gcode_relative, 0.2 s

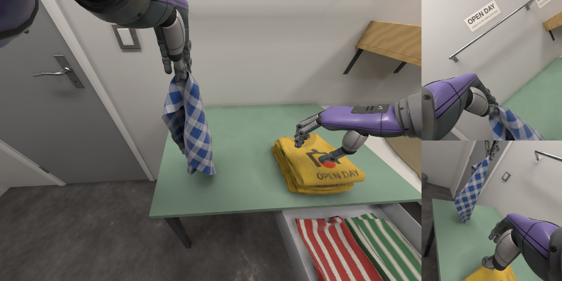R 403 -237 1003, 10 9 -99, 73 67 14, 41, tips 15 19 124, 21 75 125, 4 75 125, -13 76 121. L 455 49 1162, 37 -4 -93, -92 11 -37, 0, tips 15 -40 126, 22 -50 126, 4 -48 126, -13 -47 122. Base. Head 0 45. Camera 186 0 1250, 71 0 -71, 0 -100 0

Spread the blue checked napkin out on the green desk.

T1 G91 G1 X0.0 Y0.0 Z0.0 A0.0 B0.0 C0.0 S41.0
